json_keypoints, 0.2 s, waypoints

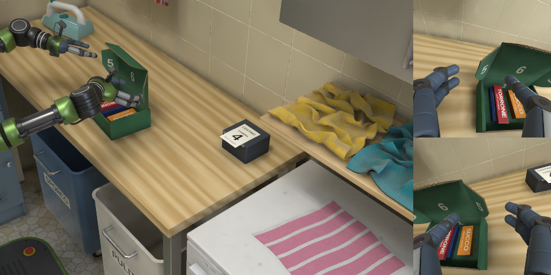R 520 -157 203, 89 16 -43, 9 -98 -19, 74, tips 0 -46 145, 12 45 146, -12 45 147. L 521 153 203, 89 -16 -42, -9 -98 19, 74, tips 0 46 146, 12 -45 147, -12 -45 147. Base. Camera -131 -1442 1102, 48 64 -60, 81 -58 3
{"right": {"points": [412.9, -176.4, 253.9, 515.6, -111.0, 211.6, 523.7, -203.3, 193.9], "thumb": [0.0, -46.4, 145.4], "index": [11.5, 45.1, 146.4], "middle": [-11.5, 45.1, 146.7]}, "left": {"points": [414.0, 172.3, 253.5, 516.8, 106.6, 212.0, 525.3, 198.6, 194.0], "thumb": [0.0, 46.2, 146.1], "index": [11.5, -44.9, 147.0], "middle": [-11.5, -45.0, 146.8]}, "base": [0.0, 0.0, 0.000]}

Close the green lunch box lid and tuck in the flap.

{"right": {"points": [415.7, -187.7, 269.8, 513.1, -111.1, 229.7, 525.0, -207.9, 201.9], "thumb": [0.0, -50.7, 145.4], "index": [11.5, 49.5, 146.4], "middle": [-11.5, 49.4, 146.7]}, "left": {"points": [417.5, 184.1, 269.2, 514.2, 105.9, 230.0, 527.3, 203.2, 201.6], "thumb": [0.0, 50.6, 146.1], "index": [11.5, -50.5, 147.0], "middle": [-11.5, -50.0, 146.8]}, "base": [-0.2, -0.1, 0.000]}
